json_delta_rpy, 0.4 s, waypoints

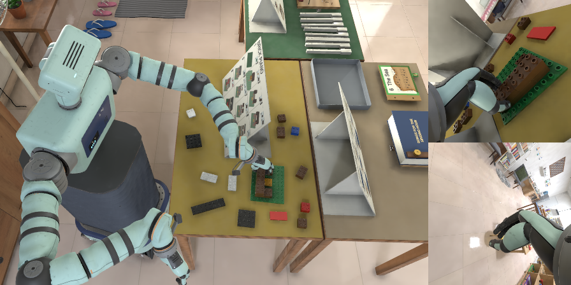R 513 -348 963, -11 -18 -98, 84 -54 0, 13, tips 13 27 105, 17 52 105, 3 52 105. L 673 120 819, 0 9 -100, -98 -18 -1, 26, tips 11 -20 104, 18 -58 105, 3 -59 104. Base. Camera 666 -496 2014, -15 49 -86, 96 29 0

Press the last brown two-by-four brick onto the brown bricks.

{"right": {"position": {"x": 1.9, "y": 0.1, "z": -0.4}, "rotation": {"roll": -0.1, "pitch": 0.0, "yaw": 0.0}, "thumb": {"thumb_x": 0.0, "thumb_y": 0.2, "thumb_z": 0.1}, "index": {"index_x": 0.0, "index_y": 0.2, "index_z": 0.0}, "middle": {"middle_x": 0.0, "middle_y": 0.1, "middle_z": 0.0}}, "left": {"position": {"x": 0.0, "y": 0.8, "z": -1.3}, "rotation": {"roll": -0.1, "pitch": 0.6, "yaw": -0.1}, "grip": 0.39, "thumb": {"thumb_x": -0.2, "thumb_y": 3.4, "thumb_z": 0.3}, "index": {"index_x": 0.2, "index_y": -3.3, "index_z": 0.1}, "middle": {"middle_x": 0.0, "middle_y": -3.1, "middle_z": 0.1}}, "base": {"forward": 0.1, "left": -0.2, "turn_left": 0.0}}
